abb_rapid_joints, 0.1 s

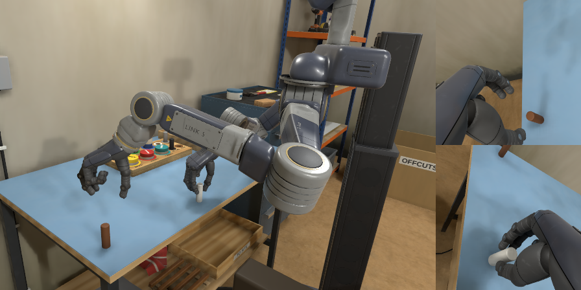R joints -10 46 -68 94 23 -79 35, 355 184 47, 0 -1 -100, 64 77 0, 15, tips 15 30 125, 24 60 126, 7 61 126, -10 40 66, -22 39 59. L joints 93 78 -79 98 70 -66 15, 456 478 153, 0 1 -100, -98 -19 -1, 56, tips 15 -11 124, 24 -82 125, 7 -82 125, -10 -40 66, -21 -39 60. Torso joints 538. Base. Camera 17 983 501, 32 -89 -33, -93 -36 7
T_ROB_R: MoveAbsJ [-9.8,45.9,-67.5,94.4,22.7,-79.1,35.3], vmax, fine, tool0;
T_ROB_R: g_MoveTo 15.3;
T_ROB_R: Set_thumb [15.3,29.9,124.5];
T_ROB_R: Set_index [23.9,59.8,125.6];
T_ROB_R: Set_middle [6.6,60.6,125.7];
T_ROB_R: Set_ring [-9.7,40.0,65.9];
T_ROB_R: Set_little [-21.6,38.6,59.1];
T_ROB_L: MoveAbsJ [92.5,78.1,-78.7,97.6,70.1,-66.2,14.5], vmax, fine, tool0;
T_ROB_L: g_MoveTo 55.7;
T_ROB_L: Set_thumb [15.0,-11.2,124.3];
T_ROB_L: Set_index [24.1,-81.6,125.4];
T_ROB_L: Set_middle [6.6,-82.2,125.1];
T_ROB_L: Set_ring [-9.6,-40.0,65.5];
T_ROB_L: Set_little [-21.2,-38.6,59.8];
Set_torso [537.5];
Set_base [0.0,0.0,0.0];

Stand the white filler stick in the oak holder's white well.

T_ROB_R: g_MoveTo 0.1;
T_ROB_R: Set_thumb [15.3,31.0,124.4];
T_ROB_R: Set_index [23.8,56.2,125.5];
T_ROB_R: Set_middle [6.6,59.1,125.2];
T_ROB_R: Set_ring [-9.8,40.3,65.5];
T_ROB_R: Set_little [-21.0,39.1,59.6];
T_ROB_L: g_MoveTo 56.2;
T_ROB_L: Set_thumb [15.2,-11.5,124.2];
T_ROB_L: Set_index [24.0,-81.8,125.4];
T_ROB_L: Set_middle [6.6,-82.3,125.1];
T_ROB_L: Set_ring [-9.6,-40.0,65.1];
T_ROB_L: Set_little [-21.0,-38.6,59.8];
